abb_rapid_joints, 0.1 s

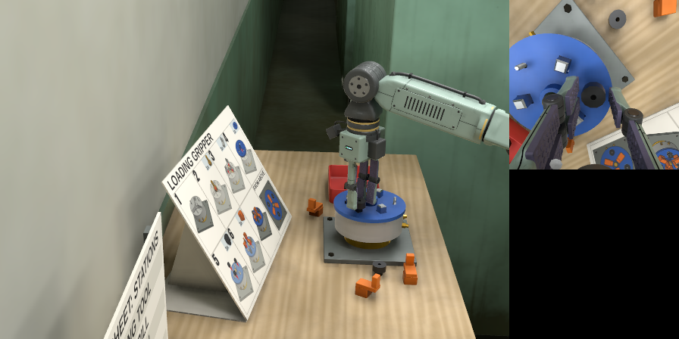R joints -91 113 77 91 -113 -102 -162, 605 331 992, -1 0 -100, 39 92 0, 34. Torso joints 587. Base. Camera 289 1679 1656, 34 -85 -40, -93 -38 0
MoveAbsJ [-90.6,112.8,77.2,90.6,-113.5,-102.2,-162.1], vmax, fine, tool0;
g_MoveTo 34.2;
Set_torso [586.6];
Set_base [0.0,0.0,0.0];

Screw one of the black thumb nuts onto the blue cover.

MoveAbsJ [-90.5,113.0,77.3,90.6,-113.5,-102.2,-162.9], vmax, fine, tool0;
Set_base [0.1,0.0,0.0];
